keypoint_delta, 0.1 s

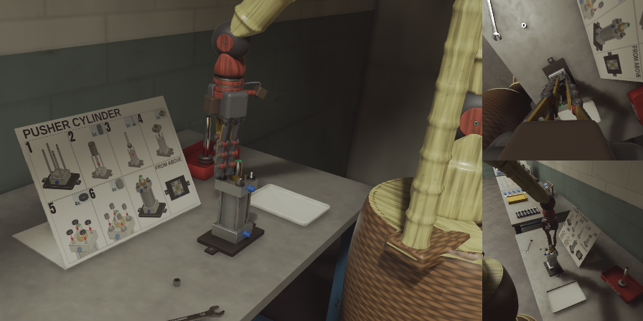R -3 455 1097, 0 100 0, -53 0 85, 12. Base. Camera 641, 3 37 93, 100 -9 0

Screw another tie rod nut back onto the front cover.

R499501503484499500513499500 B500500500
